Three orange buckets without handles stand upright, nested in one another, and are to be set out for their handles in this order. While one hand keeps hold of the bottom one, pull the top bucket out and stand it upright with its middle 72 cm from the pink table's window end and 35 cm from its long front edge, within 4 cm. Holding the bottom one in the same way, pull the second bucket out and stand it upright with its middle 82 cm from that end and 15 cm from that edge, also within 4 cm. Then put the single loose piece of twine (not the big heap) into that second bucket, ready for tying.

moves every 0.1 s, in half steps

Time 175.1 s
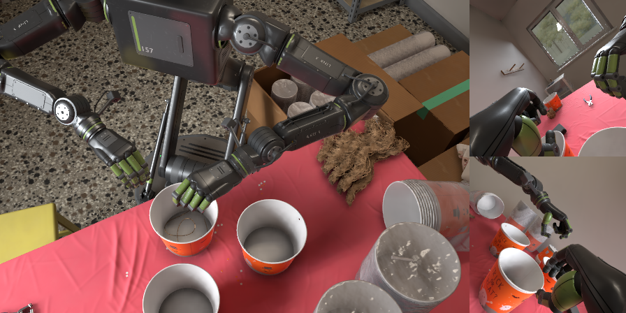C555 R442735398538585462566447447030t515524624i521569625m504569625r488570621l472571610e341703466 L474723372449579465565561544017t517475607i517431608m507457574r490460566l478461559e580705437

hold
hold
hold
hold
hold
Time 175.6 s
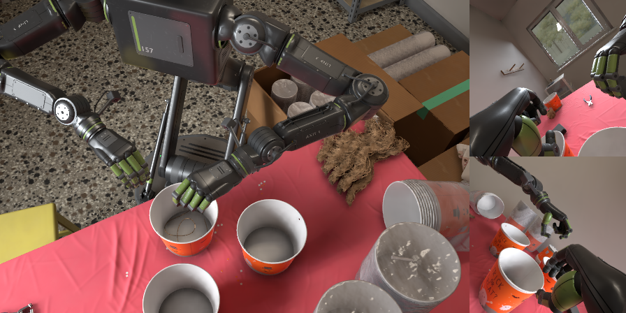C555 R442735398538585462566447447030t515524624i521569625m504569625r488570621l472571610e341703466 L474723372449579465565561544017t517475607i517431608m507457574r490460566l478461559e580705437

hold
hold
hold
hold
hold
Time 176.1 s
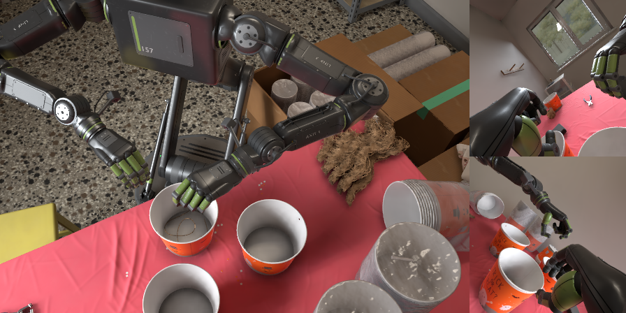C555 R442735398538585462566447447030t515524624i521569625m504569625r488570621l472571610e341703466 L474723372449579465565561544017t517475607i517431608m507457574r490460566l478461559e580705437

done
